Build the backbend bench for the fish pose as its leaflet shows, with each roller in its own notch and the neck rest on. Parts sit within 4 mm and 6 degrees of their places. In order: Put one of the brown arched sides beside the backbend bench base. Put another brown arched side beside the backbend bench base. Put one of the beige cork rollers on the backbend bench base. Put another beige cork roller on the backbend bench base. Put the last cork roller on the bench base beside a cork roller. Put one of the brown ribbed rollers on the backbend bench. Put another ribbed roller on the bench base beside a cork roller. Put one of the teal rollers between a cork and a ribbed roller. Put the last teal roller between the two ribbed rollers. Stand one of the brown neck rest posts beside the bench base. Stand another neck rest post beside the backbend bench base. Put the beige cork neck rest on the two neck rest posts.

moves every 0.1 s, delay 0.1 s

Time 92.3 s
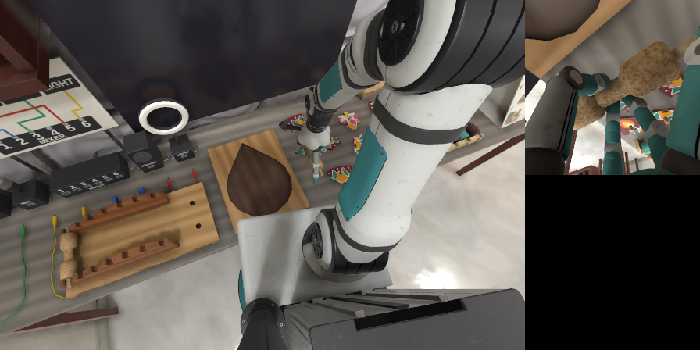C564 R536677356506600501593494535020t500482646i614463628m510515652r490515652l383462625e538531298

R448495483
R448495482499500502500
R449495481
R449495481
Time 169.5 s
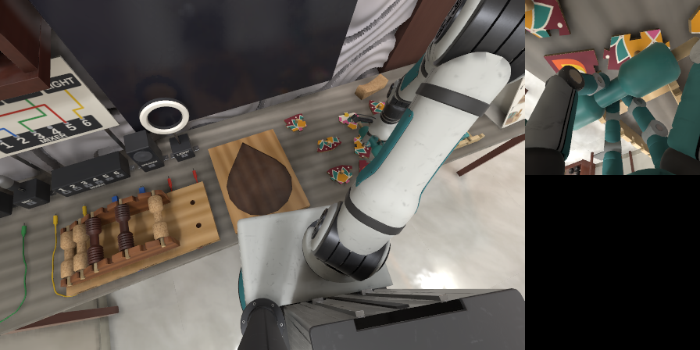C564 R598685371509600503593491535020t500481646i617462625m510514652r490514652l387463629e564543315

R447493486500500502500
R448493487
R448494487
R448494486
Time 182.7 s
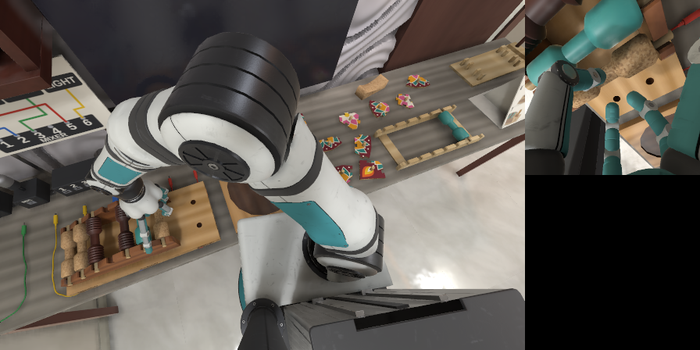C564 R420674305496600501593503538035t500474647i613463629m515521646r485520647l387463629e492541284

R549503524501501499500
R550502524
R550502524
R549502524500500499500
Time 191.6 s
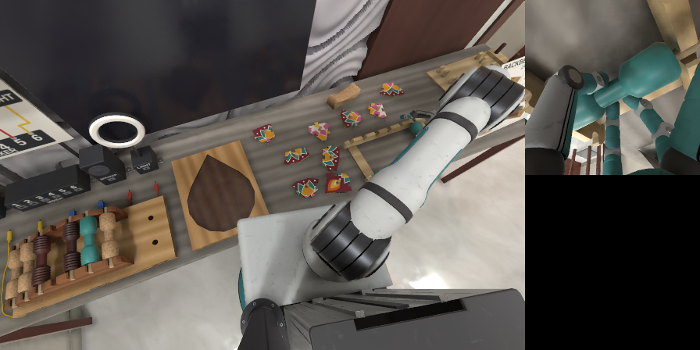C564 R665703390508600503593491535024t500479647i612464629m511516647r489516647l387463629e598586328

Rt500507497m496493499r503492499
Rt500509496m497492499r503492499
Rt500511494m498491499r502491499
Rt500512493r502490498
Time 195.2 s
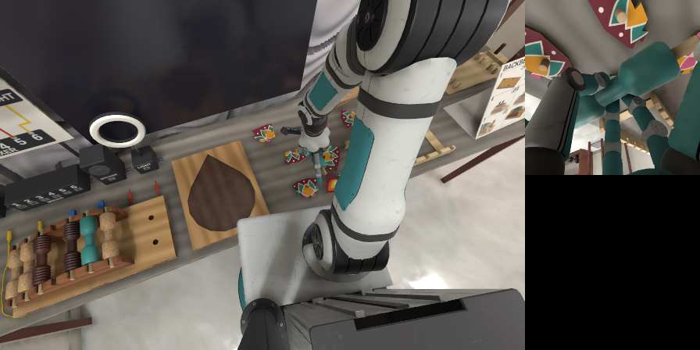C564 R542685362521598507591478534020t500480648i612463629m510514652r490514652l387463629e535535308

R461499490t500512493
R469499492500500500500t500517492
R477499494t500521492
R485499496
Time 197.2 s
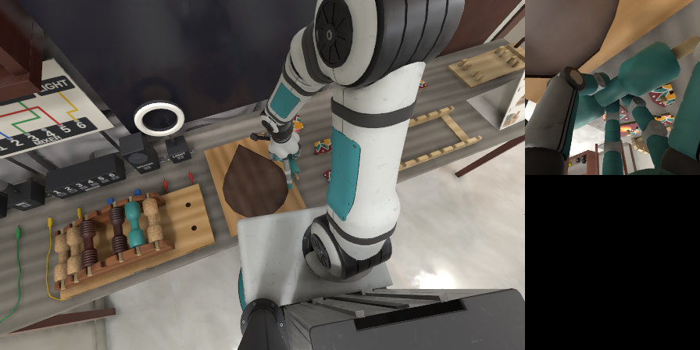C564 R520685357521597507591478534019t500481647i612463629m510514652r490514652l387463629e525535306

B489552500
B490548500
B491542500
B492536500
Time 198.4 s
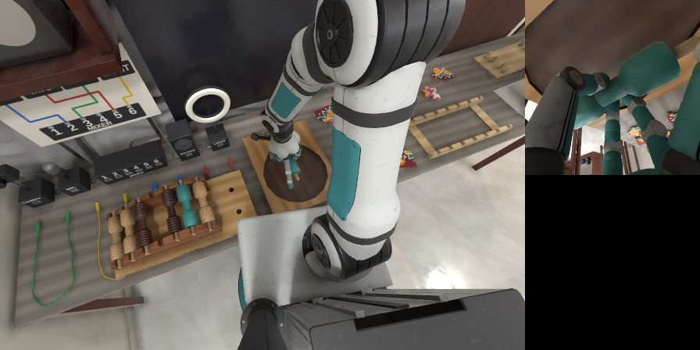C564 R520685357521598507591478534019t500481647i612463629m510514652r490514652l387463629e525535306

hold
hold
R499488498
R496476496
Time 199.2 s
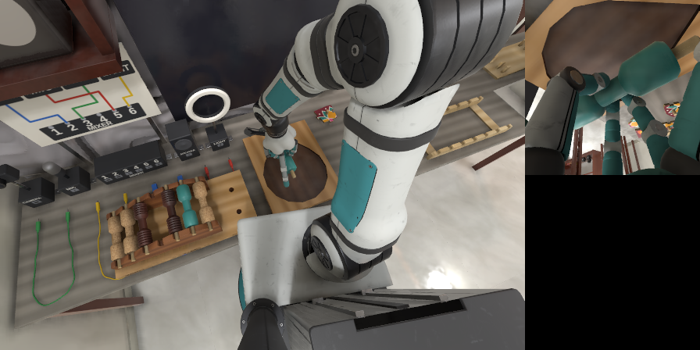C564 R514673354521597508591478534019t500481647i612463629m510514652r490514652l387463629e528530294

R458483476t500501500
R456488476500500499500
R456492475500500499500t500503499
R455494475500500499500t500511495
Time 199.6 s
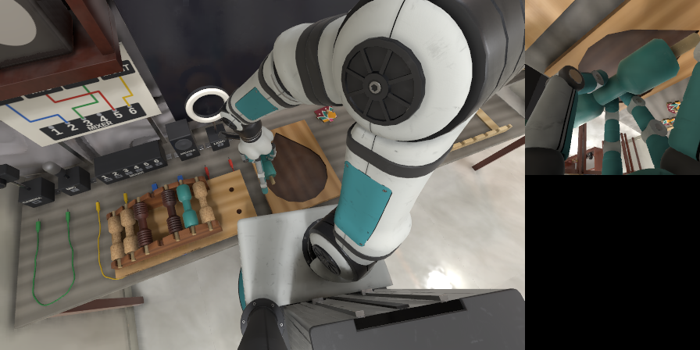C564 R496665344523597509591475534019t500476649i612463629m510511651r490511652l387463629e526529286

R455495475500501499500t500518491
R455496475t500523487
R455497475500500500500
R455497475501500499500
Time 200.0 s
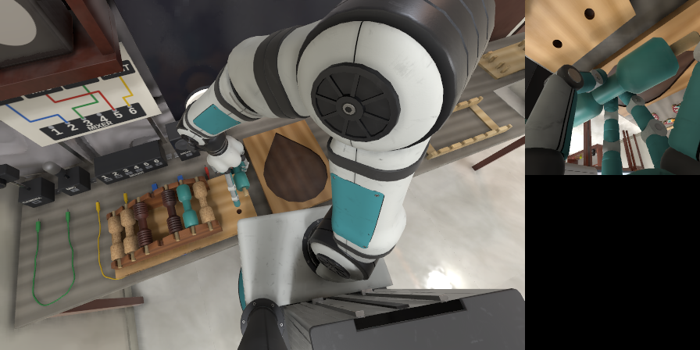C564 R476663333525596509590473534018t500477648i612463629m510511651r490511652l387463629e519530285

R455496475501500499500
R454496475500500499500
R455496475
R455496475500500499500
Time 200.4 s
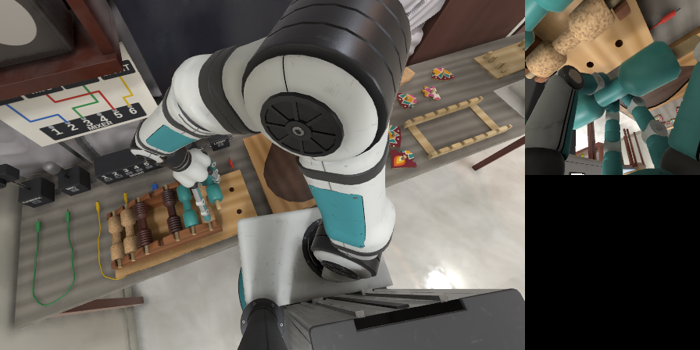C564 R453662321528595511589470534019t500481646i612463629m510514652r490513652l387463629e505534284

R455497475
R456499475500500499500
R457502476
R458505477501500500500
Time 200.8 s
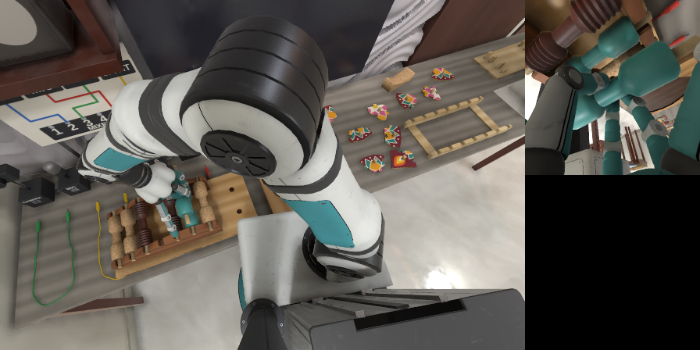C564 R436661312530595511589468533019t500481646i612463629m510514652r490514652l387463629e496539283

R464509480
R471513483t500502501
R478518487t500503501
R485522491t500506500
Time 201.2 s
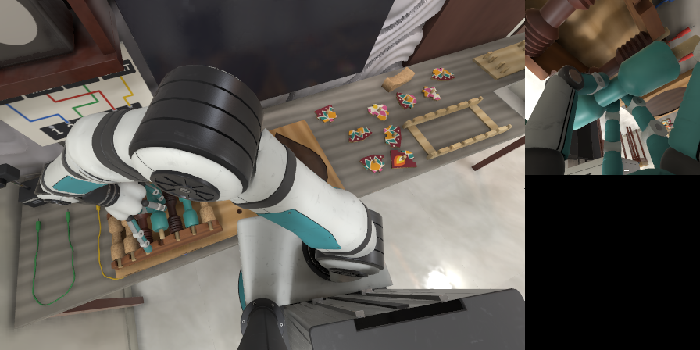C564 R419665303530595512589467533019t500479647i612463629m510513652r490513652l387463629e483547281

R493523495t500513496
R498520499t500520490
R501511500t500524485
hold
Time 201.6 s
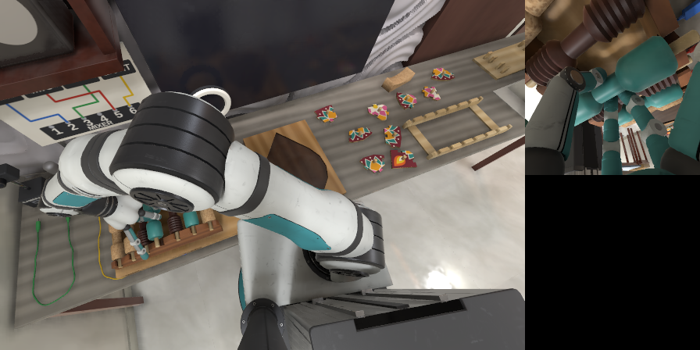C564 R415675300530595512589467533018t500476650i612463629m510510651r490510651l387463629e477553280

hold
R501499500t500502499
Rt500501500
hold
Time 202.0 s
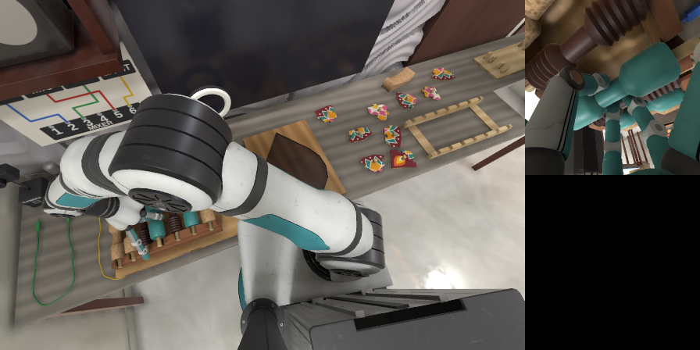C564 R415676300530595512589468533020t500481647i612463629m510514652r490514652l387463629e476554281

R502498500t500510497
R503499501t500516494
Rt500522490
hold
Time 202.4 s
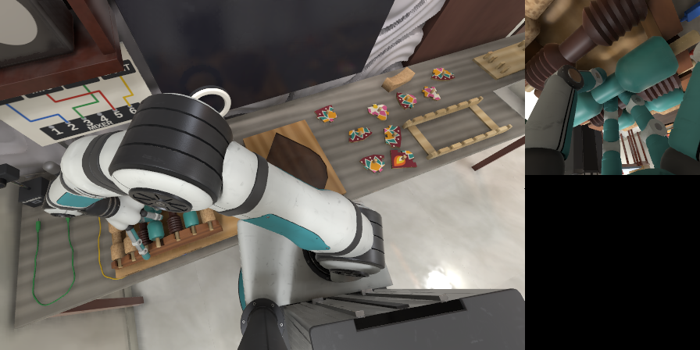C564 R415676301530595512589468533018t500476650i612463629m510510651r490510651l387463629e476554281

hold
R503499500499500499500t500506496
R505500501t500508494
Rt500511492
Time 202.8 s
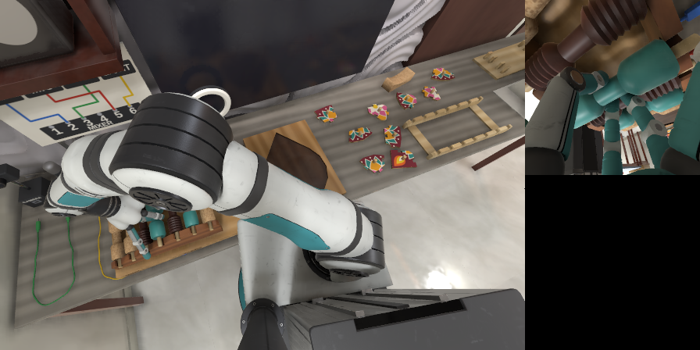C564 R416676301530595511589468533019t500478648i612463629m510512652r490512652l387463629e476554281

Rt500516490
R501498500t500520489
Rt500523489
R501499500
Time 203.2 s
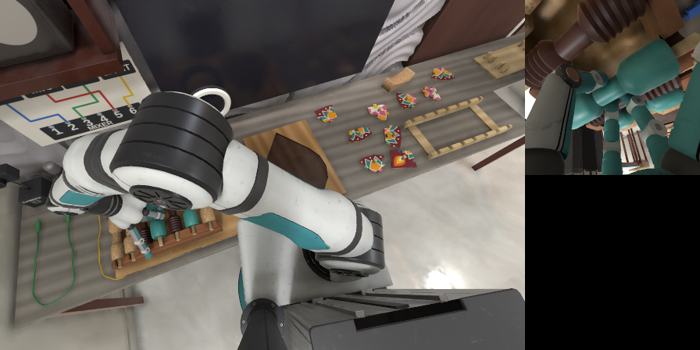C564 R416677301531595511588467533018t500478646i612463629m510512652r490512652l387463629e477554281

R500500499500501500500
R499502499
R500503499
R501504500
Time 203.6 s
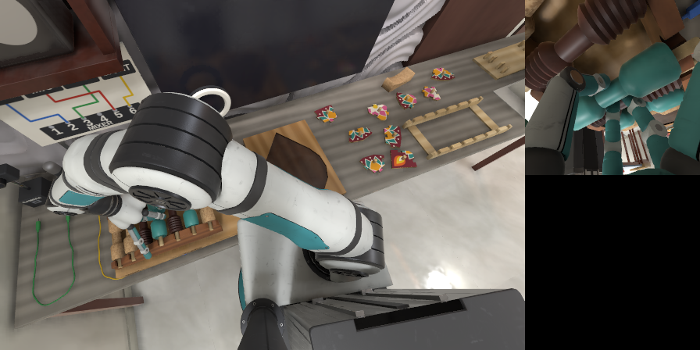C564 R416677301531594511589467533019t500482646i612463629m510515652r490515653l387463629e476554281

R501504500
R501504500
R502505500
R502506500
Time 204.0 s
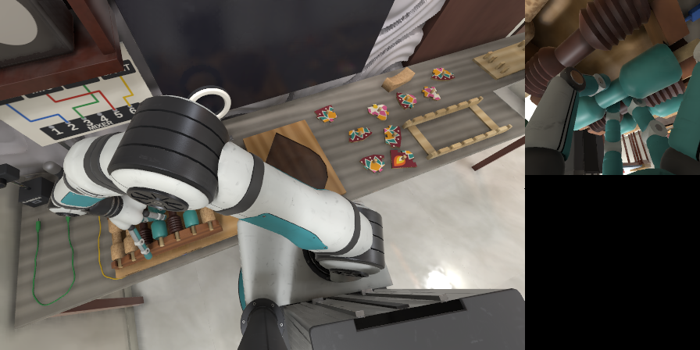C564 R416679301531595511589467533019t500483646i612463629m510515652r490515653l387463629e475555281

R502506500
R501503500
R501501500t500481508m502496499r498496499
Rt500471511r497497500
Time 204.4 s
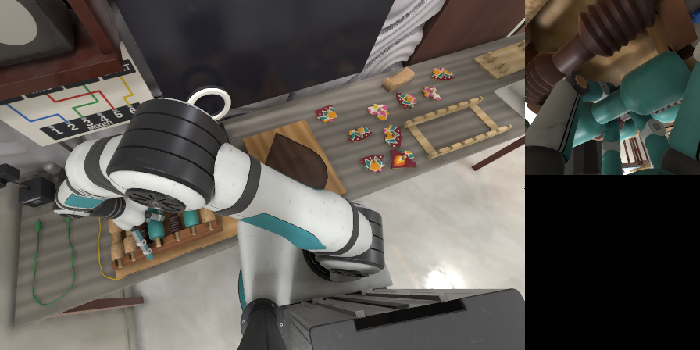C564 R416682301531594511589467533002t500492641i612463629m507506649r493506649l387463629e474556282

Rt500467510m503498500r497498500
Rt500488504m498495498r502495498
Rt500511497m498493497r503493497
Rt500528490m498493497r502493497
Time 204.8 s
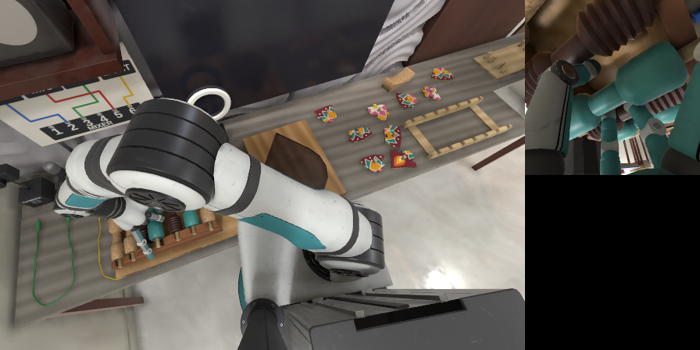C564 R416682301531595511589467533020t500464652i612463629m509502648r491503649l387463629e474556282

Rt500523491m499494497r501494497
Rt500510495m499496498
hold
Rt500501499
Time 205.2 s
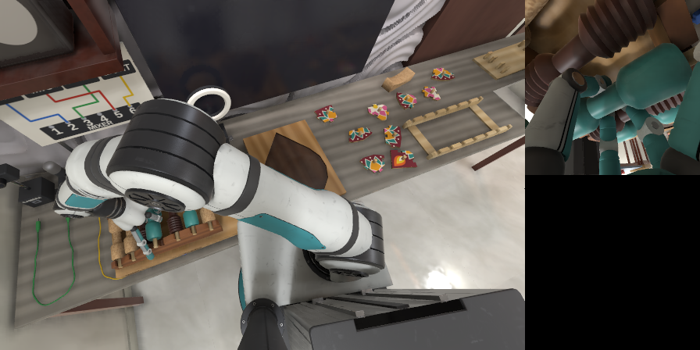C564 R416682301531594511589467533005t500484645i612463629m507498646r493497646l387463629e474556282

Rt500499500m500498499
R503499500
R505499501t500499500r501498499
R506499501
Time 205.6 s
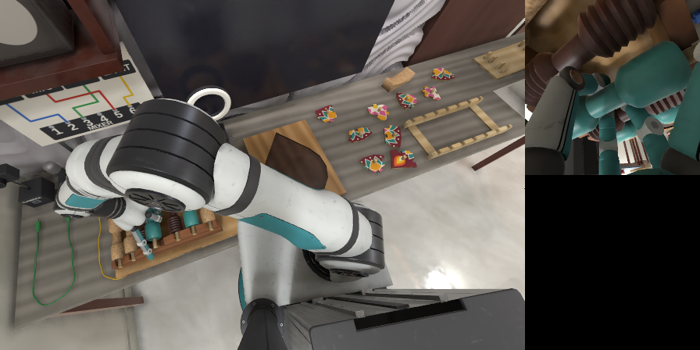C564 R417682301531594511589467533007t500482646i612463629m507497646r493496646l387463629e474556282

R506500501
R505500501t500501500
R503500501t500503500
Rt500505500
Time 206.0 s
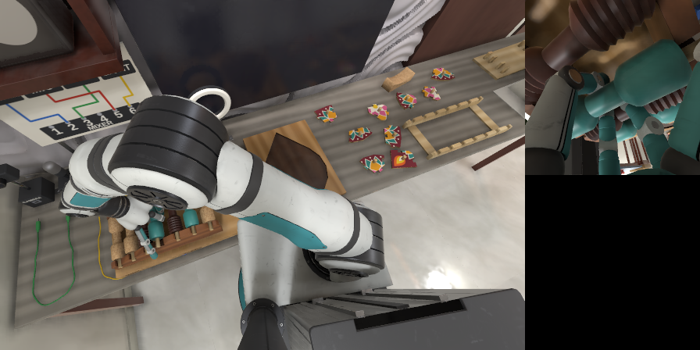C564 R418682302531594511589467533008t500481646i612463629m508496646r493495646l387463629e475555282

Rt500507499
R501498499t500507497
R501499500t500503497m501502501r499502501
R501499500t500488498m505506502r495506502
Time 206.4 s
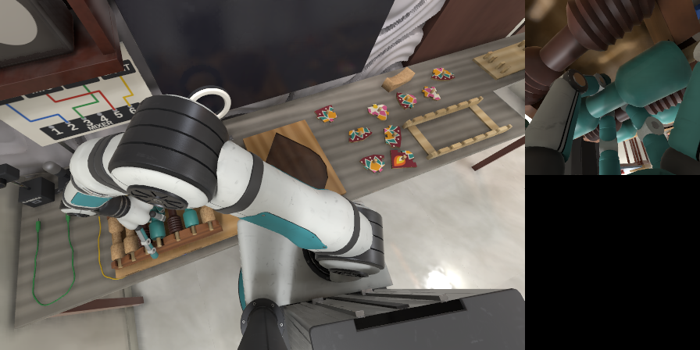C564 R419682302531594511589467533006t500483647i612463629m508497646r493497646l387463629e475555282

Rm506506502r494506502
Rt500488498m506506502r494506502
Rt500488497m501501501r498502501
Rt500486498m499499500r500499501
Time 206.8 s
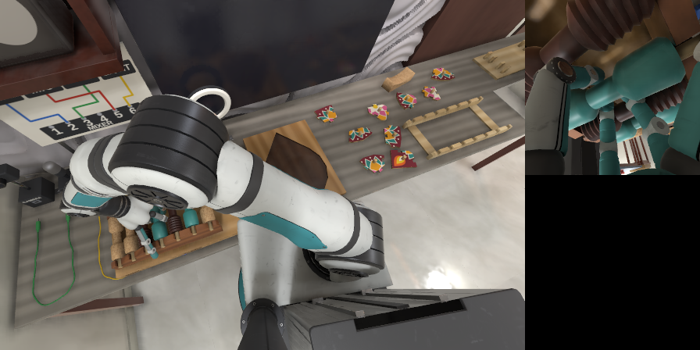C564 R418682302531594511589467533022t500469645i612463629m513503648r488503648l387463629e475555282

Rt500484500m497497499r502497500
Rt500496503m498498499r503496499
Rt500504506r502498499
Rt500507505r500500499
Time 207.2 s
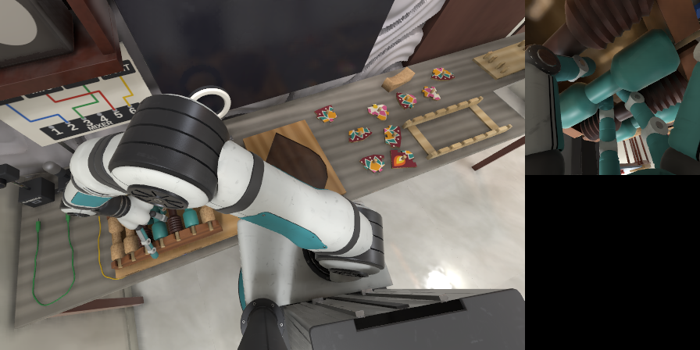C564 R419682302531595511589467533027t500457644i612463629m511501648r489501649l387463629e475555282

Rt500505503
hold
Rm501500500r499500499
Rt500502499m500504501r498501499
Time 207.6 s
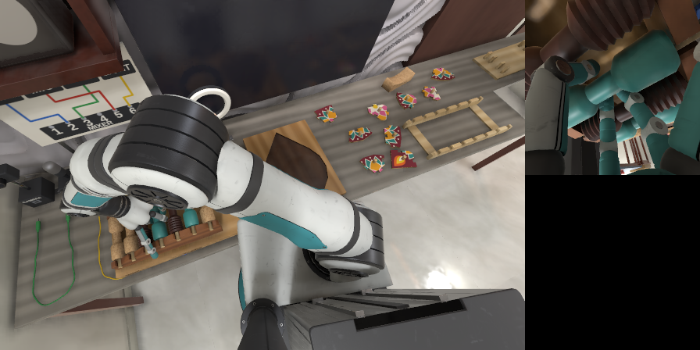C564 R419682302531594511589467533023t500464650i612463629m511501648r489501648l387463629e475555282

Rt500500498m498511502r495506501
Rm498511501r495507501
Rt500498498m501509501
Rt500499499m502509501r495508501
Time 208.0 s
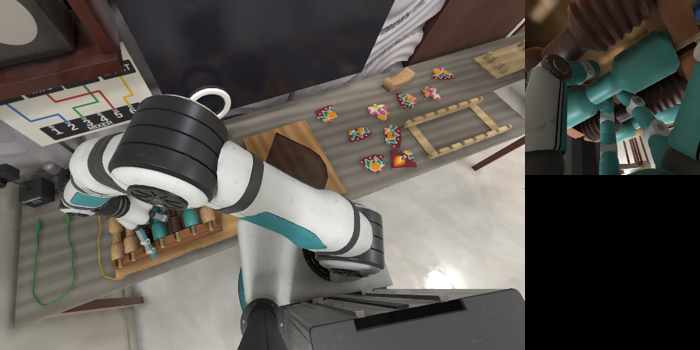C564 R418682302531595511589467533024t500464648i612463629m508509648r488504646l387463629e475555282

Rm502509500r493509503
Rr489512505
R504501500m504507500r488510506
Rm507505500r489507505
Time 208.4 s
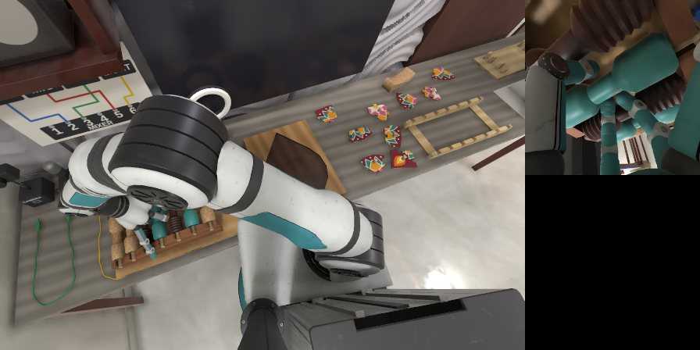C564 R418682302531595511589467533028t500463647i612463629m505513645r487508647l387463629e475555282

Rm511503501r490504504
hold
hold
hold
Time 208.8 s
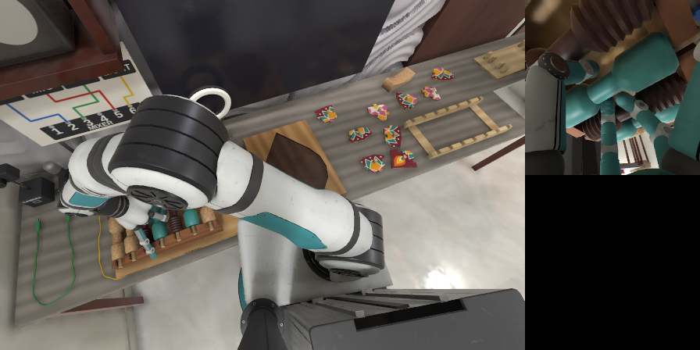C564 R418682302531594511589467533028t500463647i612463629m506512642r486507648l387463629e475555282

Rm505502504r497501502
R503501501m505501504r496502502
R503499500m506501504r495504503
R501496500m508504505r494506503
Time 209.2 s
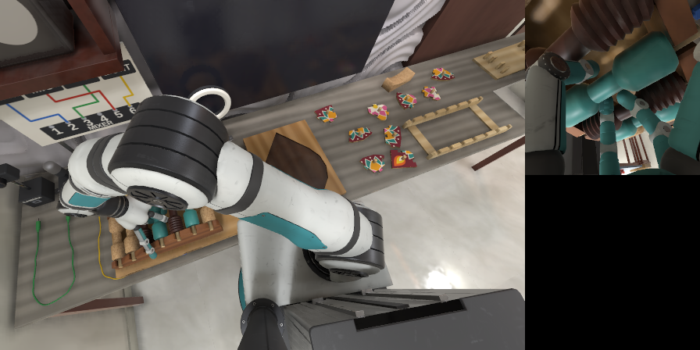C564 R418682302531594511589467532028t500463647i612463629m508511644r486506648l387463629e475555282

R499492499m510507505r493507502
R498486499m510510505r494506501
R496481498m497501499r504497498
R495479498r507498498
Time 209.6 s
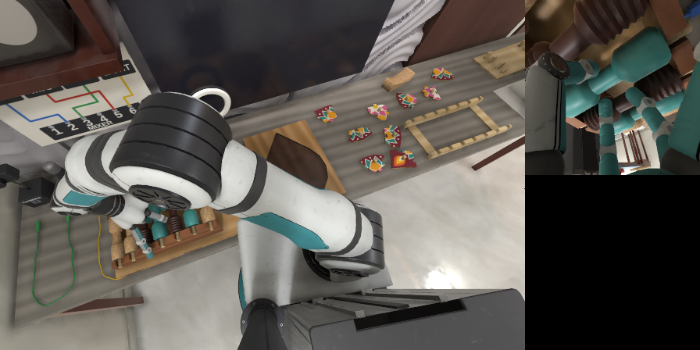C564 R417677301531594511589467533041t500463647i612463629m518519650r480512650l387463629e476554281

R496480498m494496497r507501497
R499488499r504504499
Rr502504499
R501499500r501503499
